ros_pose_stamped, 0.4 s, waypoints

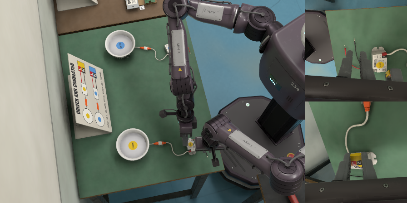R 467 -101 48, 27 43 -86, -46 -73 -50, 19. L 419 -16 64, 0 1 -100, 85 -52 0, 13. Base. Camera 815 228 1735, -19 -30 -93, -82 57 -2
right_pose: {position: {x: 0.4672, y: -0.1010, z: 0.0484}, orientation: {x: -0.928, y: 0.267, z: -0.070, w: 0.251}}
right_gripper: {position: 0.0187}
left_pose: {position: {x: 0.4194, y: -0.0159, z: 0.0644}, orientation: {x: -0.873, y: -0.488, z: -0.001, w: 0.003}}
left_gripper: {position: 0.0128}
base: {forward: 0.0000, left: 0.0000, turn_left: 0.000}

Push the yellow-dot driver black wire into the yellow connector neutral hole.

right_pose: {position: {x: 0.4840, y: -0.0729, z: 0.0499}, orientation: {x: -0.944, y: 0.003, z: -0.002, w: 0.330}}
right_gripper: {position: 0.0002}
left_pose: {position: {x: 0.4168, y: -0.0190, z: 0.0450}, orientation: {x: -0.806, y: -0.592, z: 0.001, w: 0.001}}
left_gripper: {position: 0.0119}
